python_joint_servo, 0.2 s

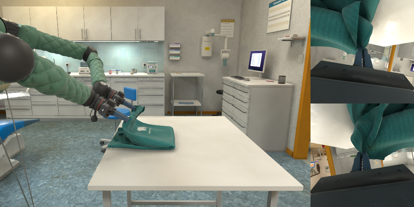R joints 76 32 -110 114 4 -82 107, 767 -34 942, 87 -3 -49, 4 100 0, 4. L joints 73 52 -107 118 -2 -63 100, 777 208 941, 87 -4 -49, 4 100 0, 4. Torso joints 805. Base. Camera 900 -1068 1228, 0 98 -20, 100 0 0
right.servo_j([1.322, 0.551, -1.914, 1.993, 0.077, -1.423, 1.869])
right.gripper.move(0.004)
left.servo_j([1.274, 0.902, -1.859, 2.060, -0.029, -1.108, 1.743])
left.gripper.move(0.004)
torso.move(0.805)
base.move(0.000, 0.000, 0.000)

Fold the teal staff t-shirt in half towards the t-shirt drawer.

right.servo_j([1.283, 0.540, -1.939, 1.973, 0.022, -1.428, 1.900])
right.gripper.move(0.000)
left.servo_j([1.224, 0.895, -1.871, 2.041, -0.102, -1.107, 1.785])
left.gripper.move(0.006)
torso.move(0.807)
